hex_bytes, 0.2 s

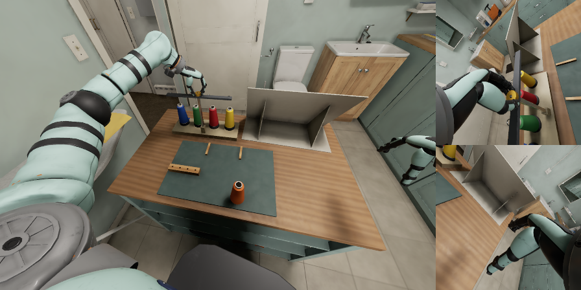R 424 325 207, 0 100 0, 21 0 98, 81, tips 13 -10 103, 18 89 104, 3 90 105. L -100 307 573, 1 100 0, -91 0 -42, 17, tips 14 -24 104, 20 -54 105, 5 -54 105. Base. Camera 558, -4 74 67, 100 5 0

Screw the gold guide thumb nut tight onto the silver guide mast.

8008008008008008000008008008008008008008008008008018057FC800804809F837F97FD8068017FB7FF7FB7FF800800800800
